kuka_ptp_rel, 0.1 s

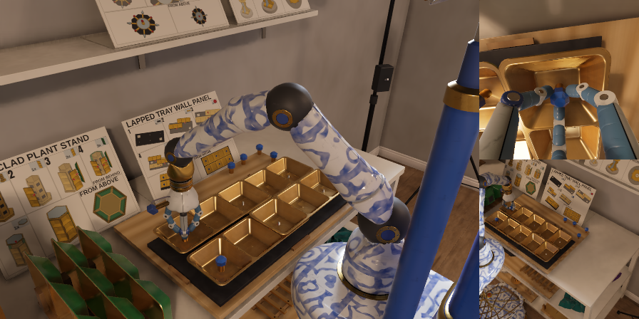R joints -36 37 -16 94 13 51 52, 516 210 84, 1 1 -100, 80 -60 0, 24, tips 0 -19 146, 18 10 146, -18 11 146. Torso joints 520. Base. Camera -183 722 810, 60 -63 -50, -72 -69 1

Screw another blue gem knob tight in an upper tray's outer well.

PTP_REL {A1 -3.11, A2 0.72, A3 -4.24, A4 0.17, A5 3.16, A6 0.17, A7 9.77}
GRIP(9.3)
